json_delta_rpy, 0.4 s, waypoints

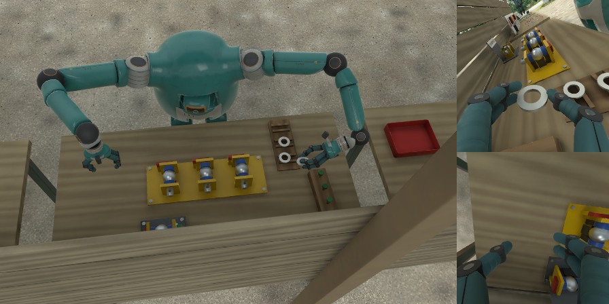R 424 -373 205, -1 -1 -100, -19 98 0, 66, tips 0 -42 146, 12 41 147, -12 41 147. L 439 400 132, 12 -90 -42, -86 12 -49, 41, tips 0 30 145, 12 -25 146, -12 -31 147. Base. Camera 1164 -25 1558, -48 8 -87, 12 99 2

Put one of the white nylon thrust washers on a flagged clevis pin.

{"right": {"position": {"x": 0.1, "y": 0.0, "z": -0.1}, "thumb": {"thumb_x": 0.0, "thumb_y": 0.3, "thumb_z": 0.0}, "index": {"index_x": 0.0, "index_y": 0.6, "index_z": 0.0}, "middle": {"middle_x": 0.0, "middle_y": 0.6, "middle_z": 0.0}}, "left": {"position": {"x": 16.2, "y": -41.0, "z": 15.8}, "rotation": {"roll": 21.7, "pitch": -28.1, "yaw": -30.4}, "grip": 0.21, "thumb": {"thumb_x": 0.0, "thumb_y": -4.7, "thumb_z": -0.9}, "index": {"index_x": 0.0, "index_y": 0.1, "index_z": 0.1}, "middle": {"middle_x": 0.0, "middle_y": 6.9, "middle_z": -1.1}}}
